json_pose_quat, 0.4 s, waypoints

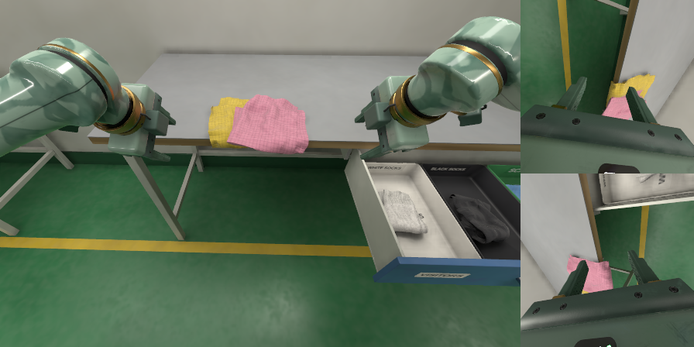R 598 -214 243, 52 6 -85, -85 -7 -52, 69. L 603 198 232, 56 -7 -83, 82 -10 56, 69. Base. Head 0 48. Camera 252 0 516, 67 0 -74, 0 -100 0
{"right": {"position": [0.598, -0.214, 0.243], "rotation": [0.206, -0.710, 0.650, -0.176], "gripper": 0.069}, "left": {"position": [0.603, 0.198, 0.232], "rotation": [0.221, 0.714, 0.635, 0.195], "gripper": 0.069}, "base": [0.000, 0.000, 0.000], "head": [0.000, 0.839]}

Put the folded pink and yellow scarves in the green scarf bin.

{"right": {"position": [0.612, -0.195, 0.221], "rotation": [0.230, -0.703, 0.644, -0.198], "gripper": 0.078}, "left": {"position": [0.625, 0.146, 0.202], "rotation": [0.271, 0.697, 0.621, 0.238], "gripper": 0.078}}
